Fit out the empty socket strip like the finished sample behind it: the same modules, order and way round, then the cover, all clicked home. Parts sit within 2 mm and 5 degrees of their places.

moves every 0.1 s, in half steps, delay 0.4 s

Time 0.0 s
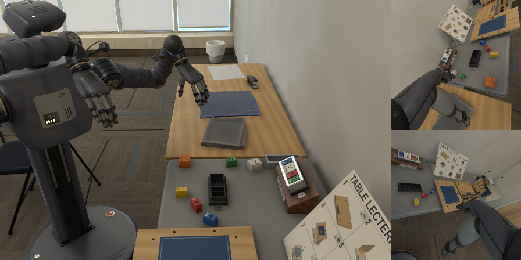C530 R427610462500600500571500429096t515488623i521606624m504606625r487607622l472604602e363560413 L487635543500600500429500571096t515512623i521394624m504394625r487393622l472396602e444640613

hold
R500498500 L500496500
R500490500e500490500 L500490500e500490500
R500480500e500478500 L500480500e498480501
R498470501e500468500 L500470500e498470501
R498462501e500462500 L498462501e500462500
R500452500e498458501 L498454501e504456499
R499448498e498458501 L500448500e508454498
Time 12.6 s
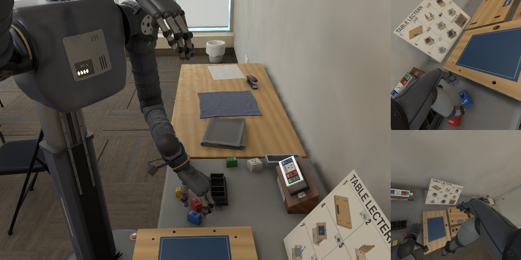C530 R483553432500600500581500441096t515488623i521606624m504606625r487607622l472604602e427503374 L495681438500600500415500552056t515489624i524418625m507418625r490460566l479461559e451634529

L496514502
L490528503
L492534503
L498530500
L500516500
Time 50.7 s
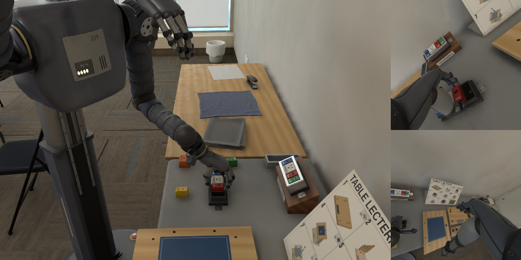C530 R483553432500600500581500441096t515488623i521606624m504606625r487607622l472604602e427503374 L513683468500600500400500497038t515480624i524427625m507426625r489457556l478458551e443632536

Lt500506500i500495500m500495500r500501502l500501501
Lt500504500i499497500m500497500r501504503l500500503
Lt500501500i499500500m499500500r500501505l500501504
L500488500r500501503l501502506
L500466500502502500500t500498500r500499505e509500507
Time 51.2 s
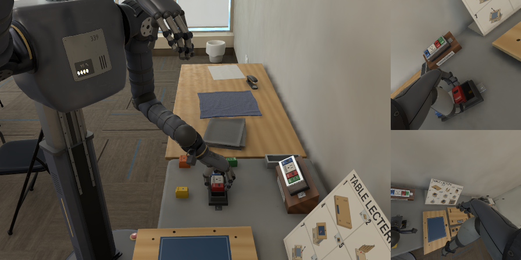C530 R483553432500600500581500441096t515488623i521606624m504606625r487607622l472604602e427503374 L513683468500600500400500497045t515483625i525424625m507423625r489457556l478458551e443632536

L500464500502504500500t500491500i500508500m500508500r500501506l501501504
L500480500t500488500i500512500m500512500
Lt500488500i500512500m500512500
Lt500489500i500510500m500511500
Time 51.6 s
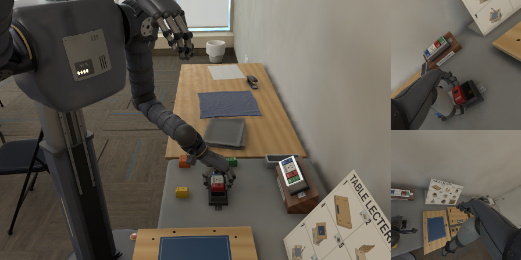C530 R483553432500600500581500441096t515488623i521606624m504606625r487607622l472604602e427503374 L513682468500600500400500497050t515486625i524421625m506421626r490459560l478460555e443632536

Lt501490498i499505499m500505498r500500499
Lt500498500i500503500m500503500r500499500
Lt500493498i500504499m500504499r500500499
Lt502481493i499511497m500511496r500500498l500500498
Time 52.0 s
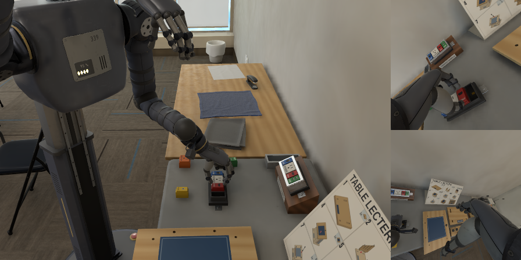C530 R483553433500600500581500441096t515488623i521606624m504606625r487607622l472604602e427503374 L513677468500600501400500499029t515476625i524432625m506432626r490460566l479461559e444632537

Lt500496499i500502499m500502499r500501500l500501500
Lt499506502i500497501m500497501r500500501l500500501
L500504500i501494502m500494503
L500508500
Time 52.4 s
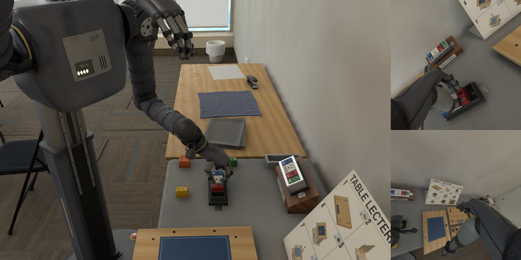C530 R483553432500600500581500441096t515488623i521606624m504606625r487607622l472604602e427503374 L513678468500600501400500499015t515468624i524438625m506438625r490460566l479461559e444632537

L500512502
L501516504
L499520508
L499528510
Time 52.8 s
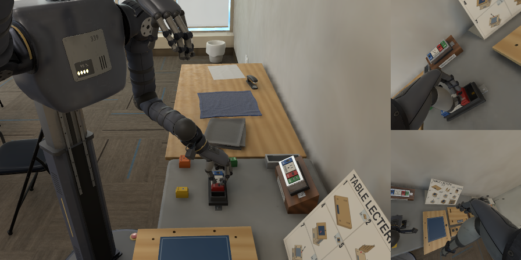C530 R483553432500600500581500441096t515488623i521606624m504606625r487607622l472604602e427503374 L513678468500600501400500499012t515466624i523439625m506439625r490460566l478461559e444632537

L499536510m500498501
L499542508t501498500i500498501
L499544510
Li500498501
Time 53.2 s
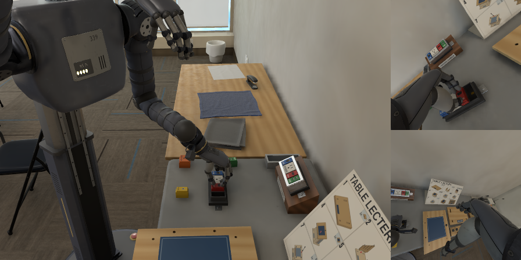C530 R482553432500600500581500441096t515488623i521606624m504606625r487607622l472604602e427503374 L513679468501600499400501499014t515469625i524440625m506440625r490460566l478461560e444632537

L501538508504500501500
hold
hold
L501522506t501509501i500489501m500489501
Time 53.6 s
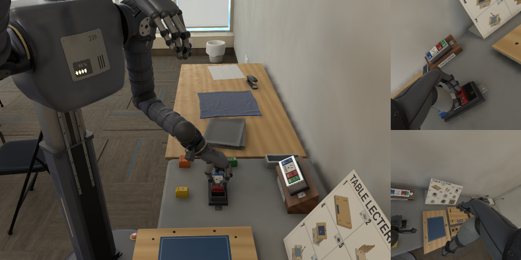C530 R481553433500600500581500441096t515488623i521606624m504606625r487607622l472604602e427503374 L513680468501600499400501499014t515468624i524439625m506439625r490460566l478461560e444632537

L501510504t501518501i500481500m500481500
L500502500t501521500i500479499m500479499
L499498496i500484499m500486499
Lt500503500i500499500m500499500
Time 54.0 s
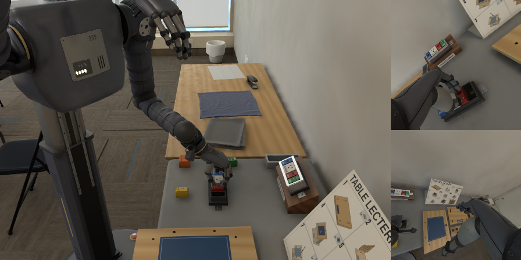C530 R482553433500600500581500441096t515488623i521606624m504606625r487607622l472604602e427503374 L513680469500600499400500500015t515467624i524438625m506437625r490460566l478461560e444632537

Lt499497500i500505501m500505501
hold
Lm500504500
L502506500t500499500
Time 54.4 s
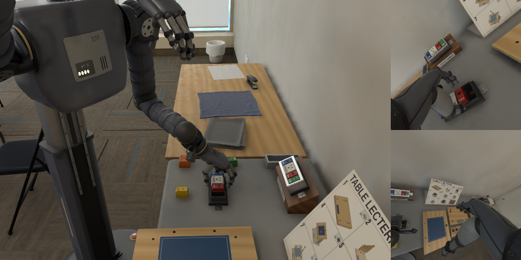C530 R483553433500600500581500441096t515488623i521606624m504606625r487607622l472604602e427503374 L513680468500600500400500499054t516487624i524417625m506417625r490460566l478461560e444632537

L500508500i500501500m500501500
L498510500
L498512500
L500510500
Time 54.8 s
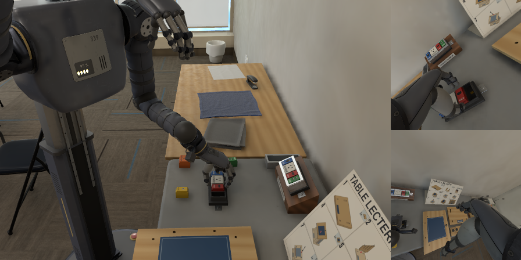C530 R483553432500600500581500441096t515488623i521606624m504606625r487607622l472604602e427503374 L513680468501600501400501499045t515483624i524423626m506423625r490460566l478461560e444632536

hold
hold
Lt500496500i500505500m500505500
Lt500495500i500506500
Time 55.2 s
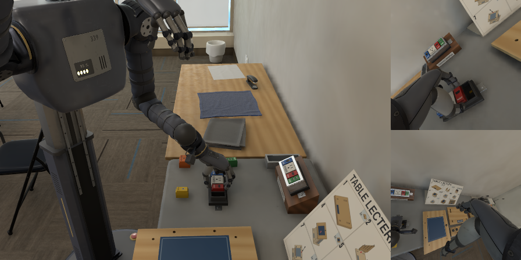C530 R482553432500600500581500441096t515488623i521606624m504606625r487607622l472604602e427503374 L513682468501600501400501499044t515483624i524424626m506424625r490460566l478461560e443632536

Lm500505500
Lt500499500i500502499m500501499
Lt500493499i499505499m500504499r500500499l501500499
Lr500500498l501500498
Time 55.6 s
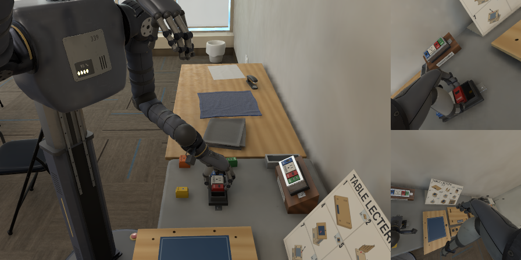C530 R483553432500600500581500441096t515488623i521606624m504606625r487607622l472604602e427503374 L513683468501600501400501499041t515481624i524426626m506426626r490460566l478461560e443632536

Lt500492499m500505499r500500497
L500498500i500505499l500500498
L500496500t501494499
L500496500t501493499i500505499m500505499r500499499
L500496500t501492498i500506499r500499499l500500499
Lt501490498m500505499r500499498
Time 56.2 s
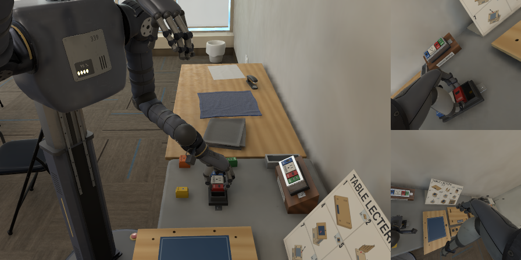C530 R483553432500600500581500441096t515488623i521606624m504606625r487607622l472604602e427503374 L513683468501600500400501499036t515479624i523428626m506427626r490460564l479461558e443632536

Lt501489498i499507499m500506499l500499499
Lt501488498m500507498r500500498l500499498
Lt501487498i499508499
Lt501490498i499506499m499506498r500500499
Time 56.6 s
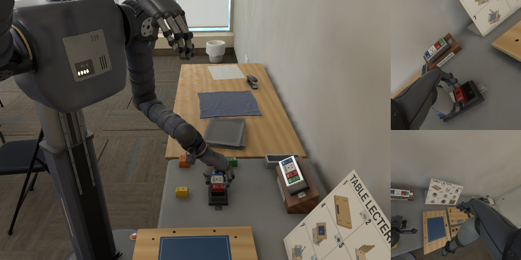C530 R483553432500600500581500441096t515488623i521606624m504606625r487607622l472604602e427503374 L513682468500600501400500499034t515478624i524429625m507429625r490459562l478460556e443632536

Lt500496499i500502499m500502499l500500501
Lt500501500i500499500m500499500r500500501
Lt500502500i500497500m500497500
Lt500503500i500496500m500496500
Lt500504500i500496500m500495500
Li500496500m500496500r500500502l500500501
Ll501501503
Lr500500502
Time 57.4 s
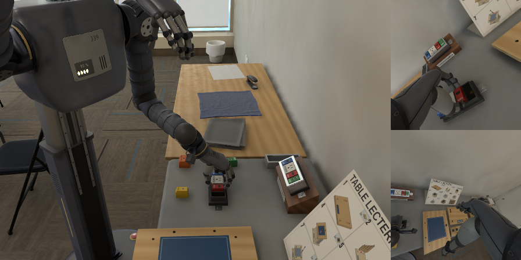C530 R483553432500600500581500441096t515488623i521606624m504606625r487607622l472604602e427503374 L513682468501600500400501499037t515480624i524427626m506427626r490459561l478460556e443632536

Lr500500502
L498498500t500504500i500497500m500497500r500500502l500500501
L500494500t500506500i500495500m500495500
L500488500t500505500r500501501l500500501
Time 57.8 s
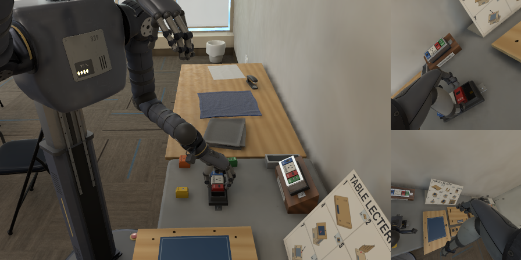C530 R483553432500600500581500441096t515488623i521606624m504606625r487607622l472604602e427503374 L513682468501600501400501499045t515483624i524423626m506423626r490459563l478460558e443632536

L500474500500502500500r500501501e509498507
L500462500500508500500
L500454502500524500500
L501454508500540500500
L507462521500556500500
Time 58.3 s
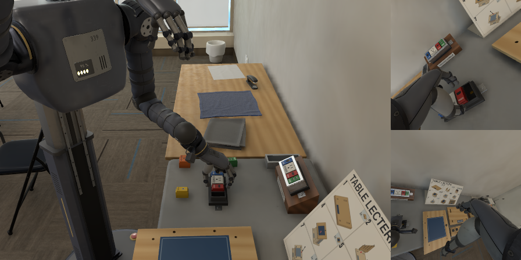C530 R483553432500600500581500441096t515488623i521606624m504606625r487607622l472604602e427503374 L513680468501600500400501499054t515488624i524419626m507418626r490459565l478461559e443632536

L510474533500566502500
L513486539500570502500e586418616
L513496541500572500500
L514500543500572500500
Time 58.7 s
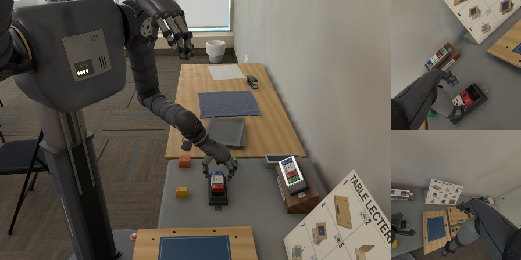C530 R483553432500600500581500441096t515488623i521606624m504606625r487607622l472604602e427503374 L513671469501600501401501516056t515489624i524418626m507418626r490460566l478461560e448630543

L514500543498572502500
L514502543498572502500
L516502542500570502500
L515500538500558502500
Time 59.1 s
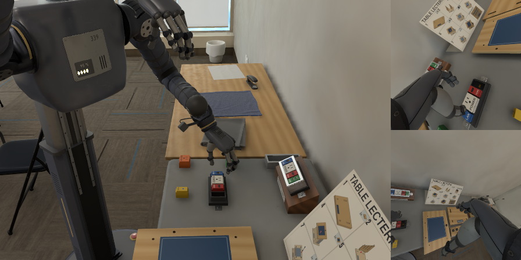C530 R483553433500600500581500441096t515488623i521606624m504606625r487607622l472604602e427503374 L515668477501600501423500563056t515489624i524418626m507418626r490460566l478461560e466613566

L515500534500546500500
L512500531500542500500
L510500529500544500500
L508500529500548502500
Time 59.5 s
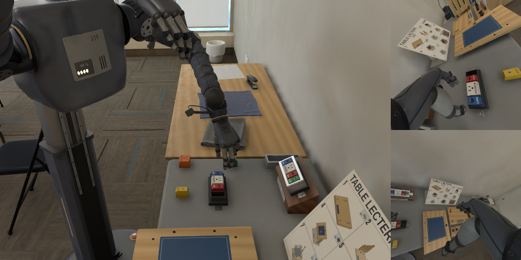C530 R483553433500600500581500441096t515488623i521606624m504606625r487607622l472604602e427503374 L518668485501600501467499594056t515489624i524418626m507418626r490460566l478461560e490585577

L508500531500552502500
L512500533498560500500
L513500537498568500500
L511500541500572502500
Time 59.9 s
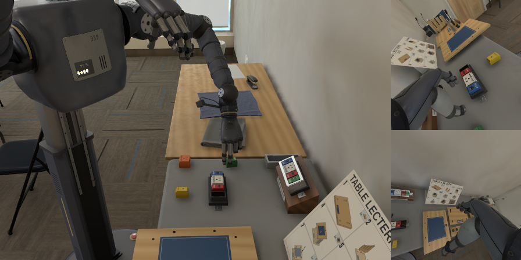C530 R483553432500600500581500441096t515488623i521606624m504606625r487607622l472604602e427503374 L521668493501600501500499600056t515489624i524418626m506418626r490460566l478461560e498573576

L514500543502572500500
L514502543502572500500
L514506543502570500500
L511518537502570500500
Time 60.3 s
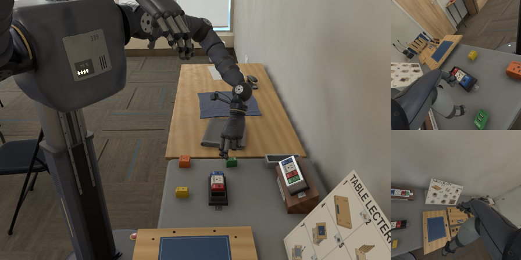C530 R483553433500600500581500441096t515488623i521606624m504606625r487607622l472604602e427503374 L523668500501600500543500590056t515489624i524418626m507418626r490460566l478461560e499577574

L510532529502568500500
L506542517502556500500
L501544506502540500500
L500536502502522500500
